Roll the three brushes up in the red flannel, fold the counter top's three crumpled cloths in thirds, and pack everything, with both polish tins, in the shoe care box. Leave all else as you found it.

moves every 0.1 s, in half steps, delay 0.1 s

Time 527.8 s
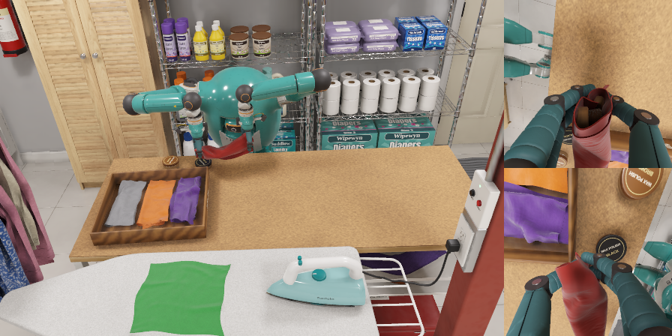C536 R429751628500600500483500599002t500484644i512498646m488507645e362709660 L477751639500600500517500401006t500525645i512503645m488502646e551689651

B500493500
B499492500
B499491500
B500490500
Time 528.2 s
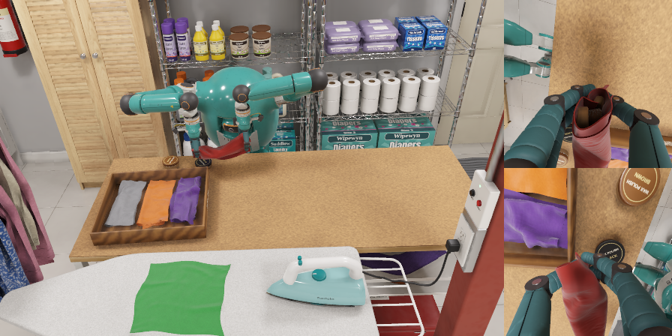C536 R425751628500600500483500599002t500484644i512498646m488507645e359709660 L473751640500600500517500401006t500525645i512503645m488502646e548689651

B500489499
B500490499
B500490500
B500490500
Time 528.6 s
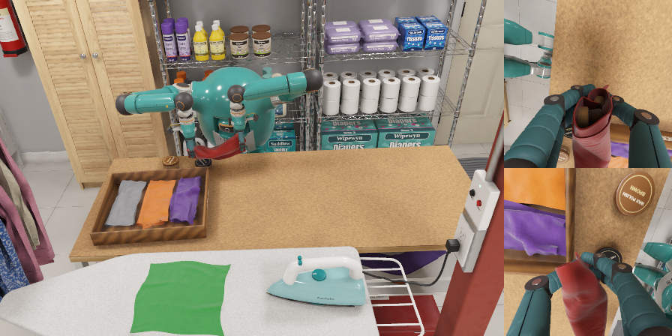C536 R421751629500600500483500599002t500484644i512498646m488507645e354709661 L469751640500600500517500401006t500525645i512503645m488502646e543689651

B500491500
B500492500
B500493500
B500493500
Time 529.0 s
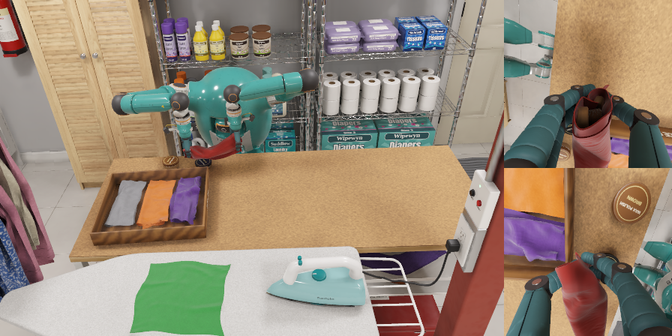C536 R417751629500600500483500599002t500484644i512498646m488507645e350709661 L465751640500600500517500401006t500525645i512503645m488502646e540689652

B500495500
B500496500
hold
hold
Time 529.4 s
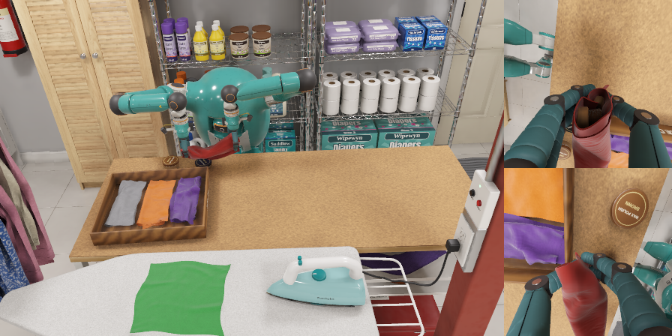C536 R415751629500600500483500599002t500484644i512498646m488507645e348709661 L463751640500600500517500401006t500525645i512503645m488502646e538689652

B500499500
B500497500
B500496500
B499495500
B499493500
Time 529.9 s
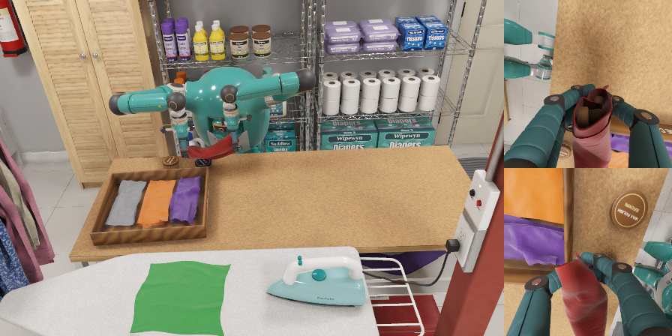C536 R414751629500600500483500599002t500484644i512498646m488507645e347709661 L462751641500600500517500401006t500525645i512503645m488502646e536689652

B500492500
B500491499
B500491499
B500490500
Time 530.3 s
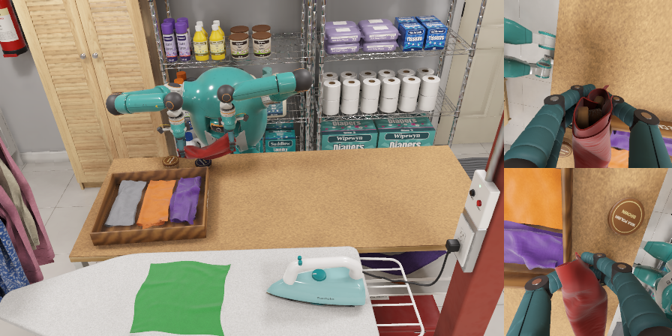C536 R410751630500600500483500599002t500484644i512498646m488507645e343709662 L459751641500600500517500401006t500525645i512503645m488502646e532689652

B500490500
B500490500
B500490500
B500490500
